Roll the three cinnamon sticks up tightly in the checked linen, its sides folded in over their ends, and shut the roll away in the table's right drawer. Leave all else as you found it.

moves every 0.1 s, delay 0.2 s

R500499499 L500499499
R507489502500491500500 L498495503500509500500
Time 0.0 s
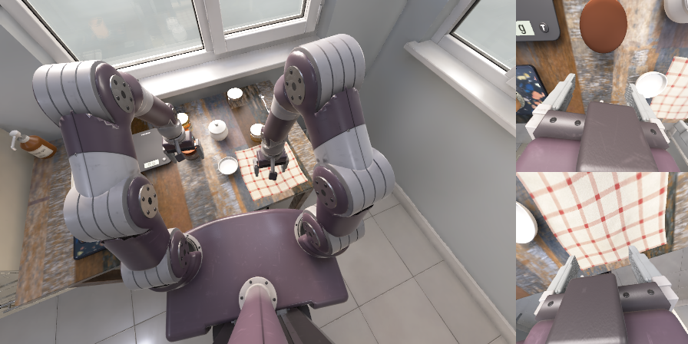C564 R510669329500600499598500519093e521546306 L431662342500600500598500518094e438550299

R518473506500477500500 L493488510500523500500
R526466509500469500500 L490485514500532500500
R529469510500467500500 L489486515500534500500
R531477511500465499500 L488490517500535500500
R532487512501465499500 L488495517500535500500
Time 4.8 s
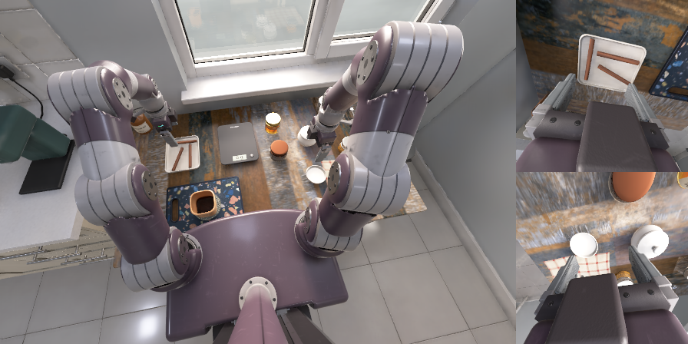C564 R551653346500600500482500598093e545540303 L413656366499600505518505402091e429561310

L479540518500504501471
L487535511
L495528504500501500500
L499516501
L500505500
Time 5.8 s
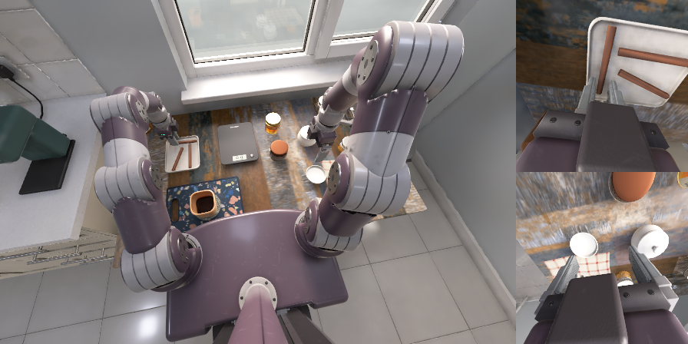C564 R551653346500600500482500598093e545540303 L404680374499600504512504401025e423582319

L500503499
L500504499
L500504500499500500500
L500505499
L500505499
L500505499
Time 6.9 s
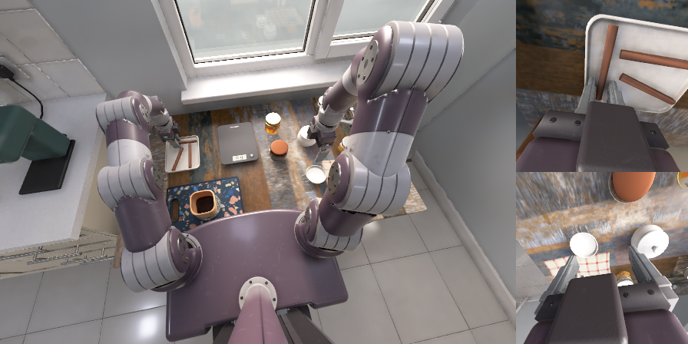C564 R551653346500600500482500598093e545540303 L404685374499600502512503401025e423586321

hold
hold
hold
hold
L500499500499500500491
L500498501500499500483
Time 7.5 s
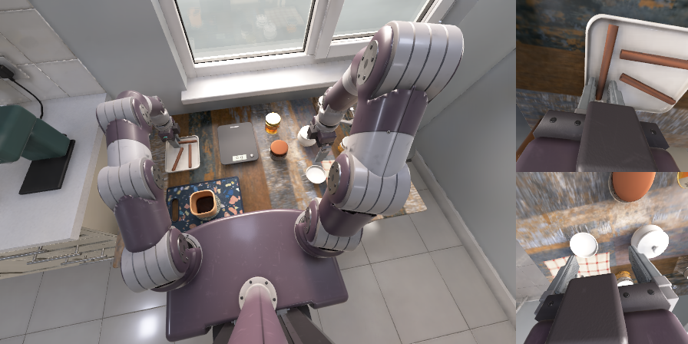C564 R551653346500600500482500598093e545540303 L404685374499600502512503401025e423586321

L500498502
L500498502
L500497501
L500494500501500500496
L501485495
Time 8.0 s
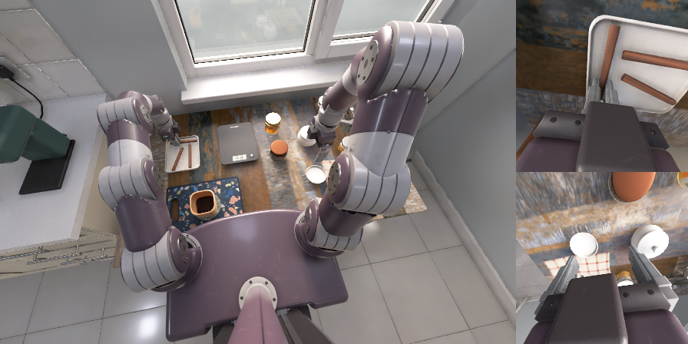C564 R551653345500600500482500598093e545540303 L404685375499600502513502401011e423586321

L503478489499497500500
L505482484497484499500
L508492480496470498500
L509498478498463499500
L510499477499462500500
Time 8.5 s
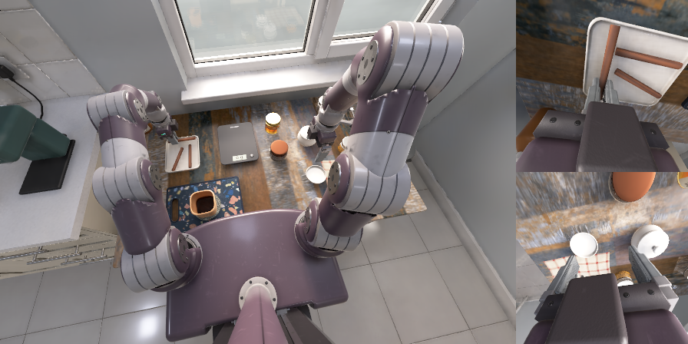C564 R551653346500600500482500598093e545540303 L405678372499600501523502403011e423579318

L511499476499463500500
L511500476499463500500
L510500477500463500500
L510499478500462500500
L510500478500462499500
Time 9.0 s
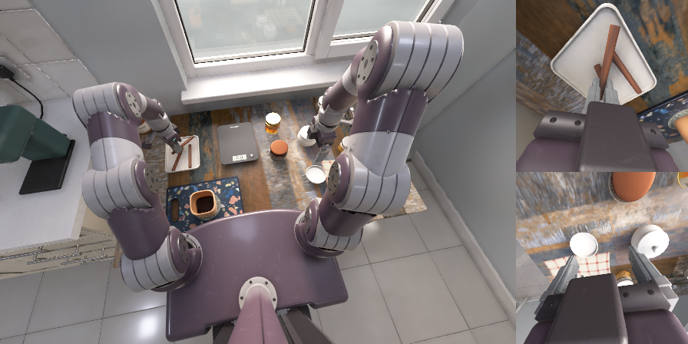C564 R551653346500600500482500598093e545540303 L410678360500600499581500441011e426571314

L509503480500465499500
L505510486500478500500
L502515493499491500500
L501513498
L500508499500500500510
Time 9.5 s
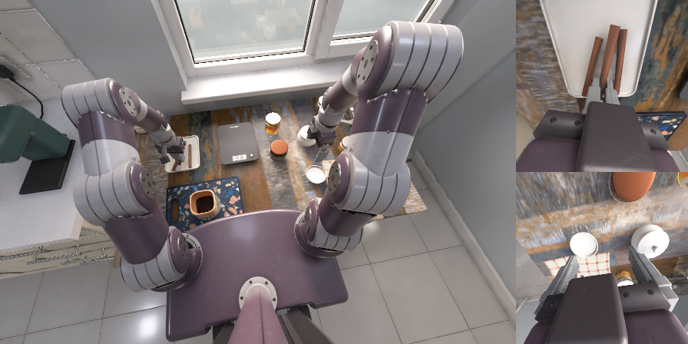C564 R551653346500600500482500598093e545540303 L415681349501600500600499499011e427568311

hold
L500498499501500500508
L500496499
L500495500500500500508
L500487501
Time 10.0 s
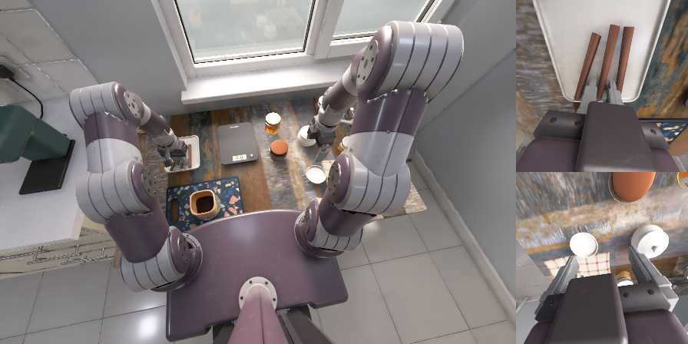C564 R551653346500600500482500598093e545540303 L415684349501600500600499500020e427569312

L500479503500500500540
L500478507
L500481511500500500536
L500484513
L500486513
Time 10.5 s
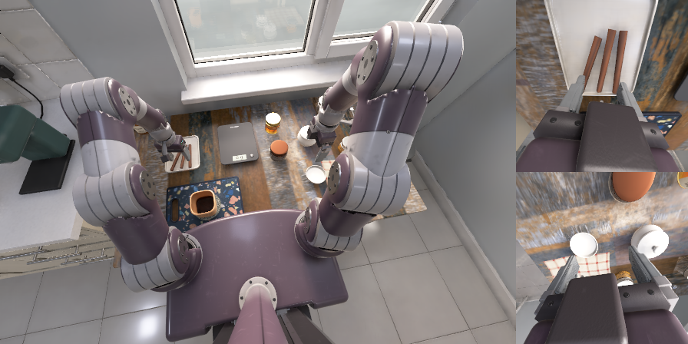C564 R551653346500600500482500598093e545540303 L415676351501600500600499500061e428565310

L500491508
hold
hold
hold
L498514497500489500500
L495527496500480500500
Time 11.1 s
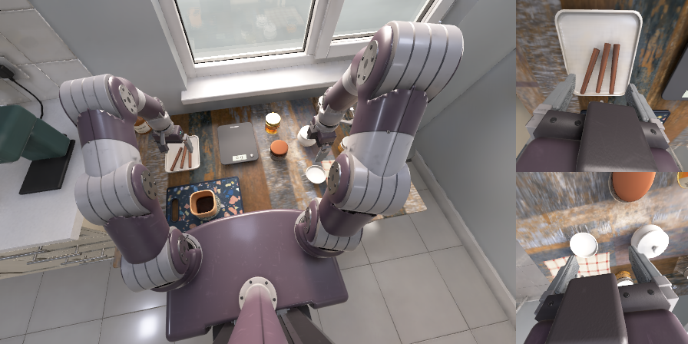C564 R551653346500600500482500598093e545540303 L415671356501600500600499500094e429564310

L495528497500485500500
L498521498
L500513499
L501508499501500500480
L501504500
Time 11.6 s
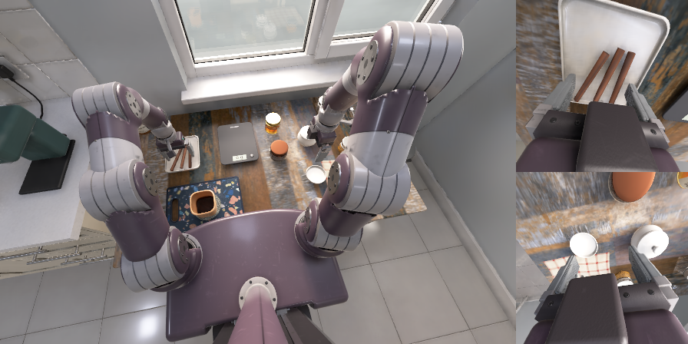C564 R551653346500600500482500598093e545540303 L414682355501600499598499520094e427571313

L500501501500500500468
L500499502
L501499502500500500479
L501499502
L501499502
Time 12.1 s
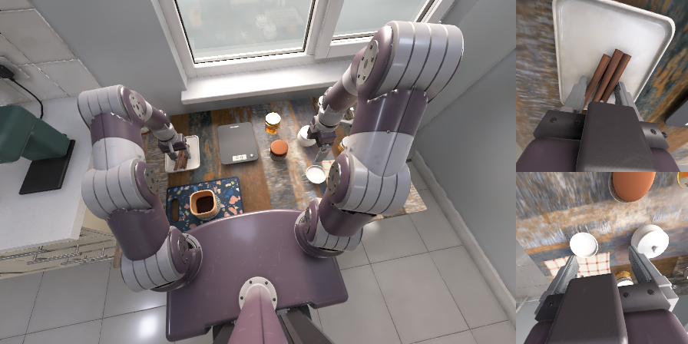C564 R551653346500600500482500598093e545540303 L414684356501600500598499520053e426573314

hold
L500499500
hold
hold
hold
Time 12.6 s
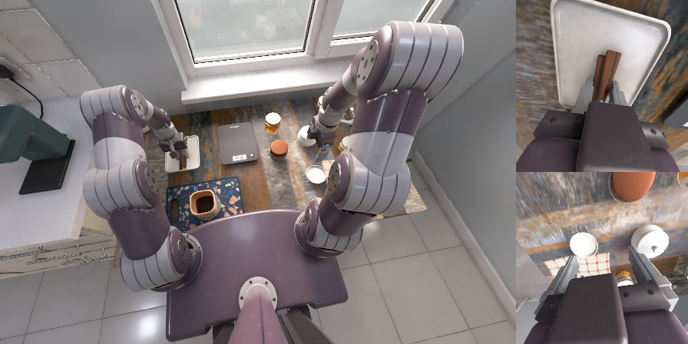C564 R551653346500600500482500598093e545540303 L414684357501600500598499520032e427573315

L500498499500500500491
L500497499
hold
hold
hold
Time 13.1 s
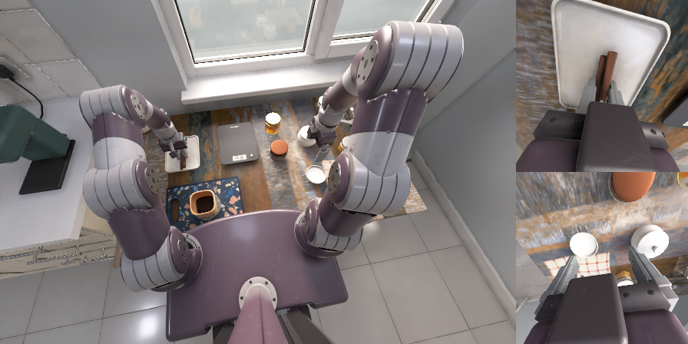C564 R551653346500600500482500598093e545540303 L414684357501600500598499520024e427573315

hold
hold
hold
L500500499500500500491
hold
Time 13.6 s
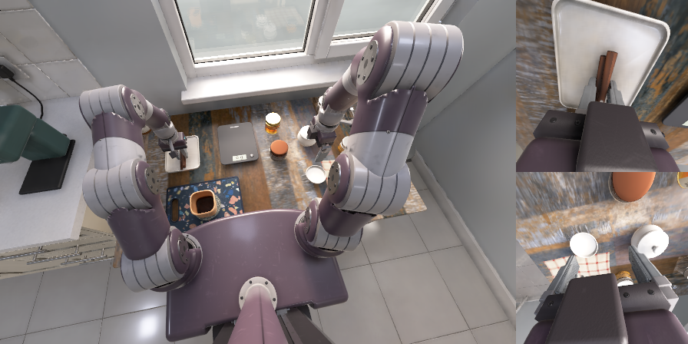C564 R551653346500600500482500598093e545540303 L414684357501600500598499520024e427573315

L500500500
hold
hold
L500499499
hold
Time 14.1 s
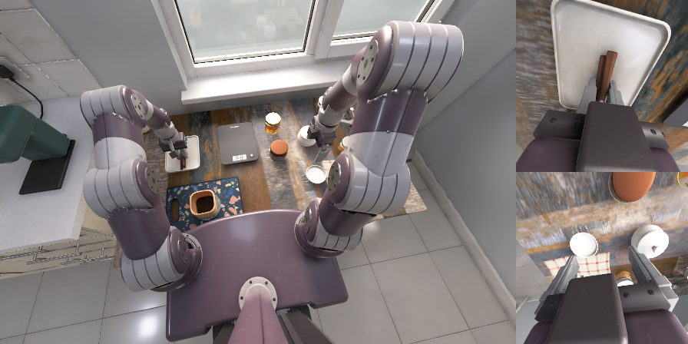C564 R551653346500600500482500598093e545540303 L414684357501600499598499520023e427574315

hold
hold
hold
hold
hold
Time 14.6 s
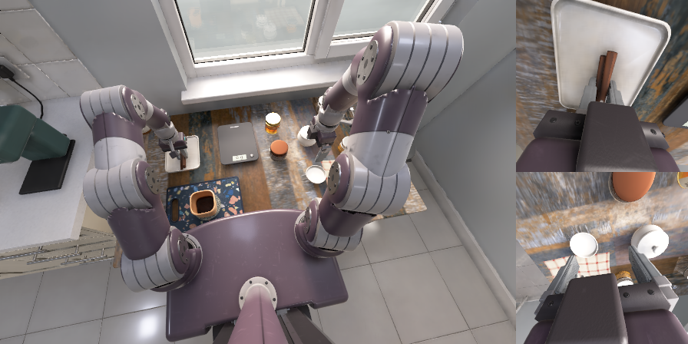C564 R551653346500600500482500598093e545540303 L414684357501600499598499520023e427573315

hold
hold
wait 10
R483500490500492500486 L501487499
R465500480500483500473 L503474498
R458500476500479500500 L510462496
